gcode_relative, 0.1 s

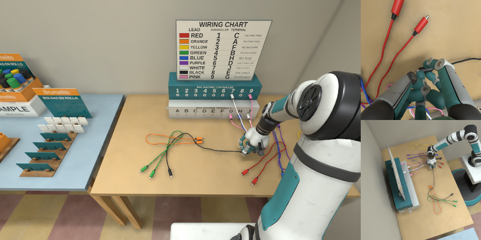R 487 -138 882, -1 12 -99, 93 35 4, 18, tips 0 24 107, 22 -8 148, 11 14 145, 4 -7 126, 22 9 80. Base. Head 0 45. Camera 23 186 1557, 71 0 -71, 0 -100 0

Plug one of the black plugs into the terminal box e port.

G91 G1 X12.4 Y2.5 Z-0.4 A0.1 B-0.1 C6.9 S24.0
